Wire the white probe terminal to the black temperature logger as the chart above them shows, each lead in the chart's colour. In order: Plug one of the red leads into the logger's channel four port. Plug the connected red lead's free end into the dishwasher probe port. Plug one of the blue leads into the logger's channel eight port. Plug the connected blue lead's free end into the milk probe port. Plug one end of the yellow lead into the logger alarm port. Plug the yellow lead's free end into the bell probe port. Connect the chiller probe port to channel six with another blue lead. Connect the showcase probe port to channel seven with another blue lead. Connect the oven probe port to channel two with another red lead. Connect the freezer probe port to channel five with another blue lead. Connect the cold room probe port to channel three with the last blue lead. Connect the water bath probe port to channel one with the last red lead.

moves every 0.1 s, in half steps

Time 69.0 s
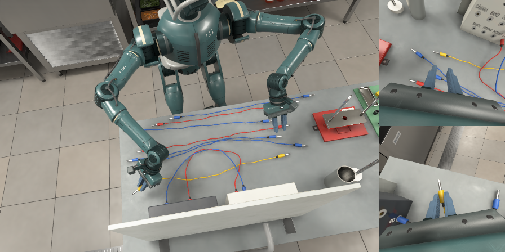C564 R432763314456582463436500577012e407700387 L578750369516582445404500472025e612700461

R519486501502464499500e478484510
R521486500500464500500
R521486500500462500500
R519486501500462500500
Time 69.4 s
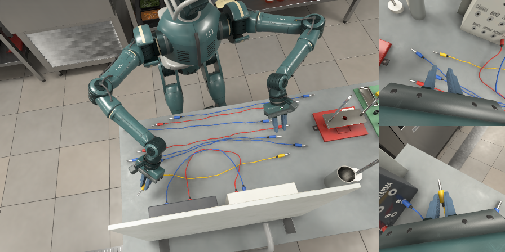C564 R436760314468582453417500556012e401697390 L578750369516582445404500472025e612699461

R521486500502464499500
R522486501502464499500
R521486500500464500500
R522486501500462500500
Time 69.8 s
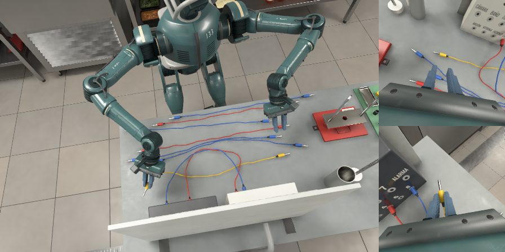C564 R441757314481582446405500533012e396696392 L578750369516582445404500472025e612699461

R522486501500462500500
R521486500502464499500
R521490497502464499500
R528494484500462500500
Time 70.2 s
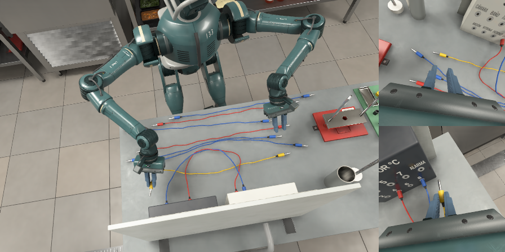C564 R445754314497583444400500506012e392697395 L578750369516582445404500472025e612699461

R529502471499464498500
R528506465500470500500
R523508468500476500500
R516504479500486500500
